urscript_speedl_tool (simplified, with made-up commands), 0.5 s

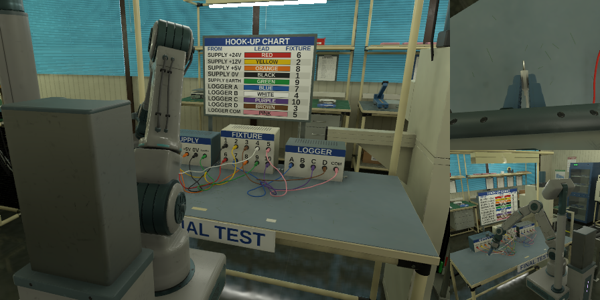R -326 376 1155, -35 86 36, 72 0 70, 10. Base. Camera 466, 0 28 96, 100 0 0

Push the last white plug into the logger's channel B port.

speedl(in_tool([-0.100, 0.182, -0.159, -0.22, 0.01, 0.37]), a=5)
rq_move(255)
set_base([0.000, 0.000, 0.000])
